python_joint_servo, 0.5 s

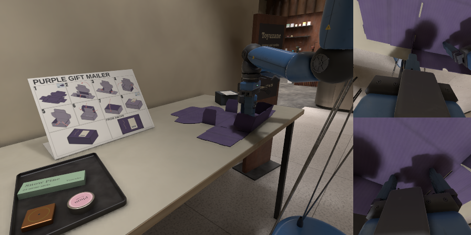R joints -19 5 79 0 -84 -27, 436 -93 15, 0 0 -100, 72 -70 0, 89. L joints -29 -5 105 0 -100 35, 359 56 96, 0 0 -100, 11 -99 0, 0. Torso joints 780. Base. Camera -7 816 335, 69 -66 -31, -70 -71 -3
right.servo_j([-0.331, 0.087, 1.380, 0.000, -1.471, -0.472])
right.gripper.move(0.089)
left.servo_j([-0.513, -0.087, 1.831, 0.004, -1.747, 0.619])
left.gripper.move(0.000)
torso.move(0.780)
base.move(0.000, 0.000, 0.000)

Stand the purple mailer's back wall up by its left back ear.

right.servo_j([-0.331, 0.094, 1.334, 0.000, -1.436, -0.473])
left.servo_j([-0.410, 0.117, 1.659, -0.045, -1.701, 0.507])
torso.move(0.779)
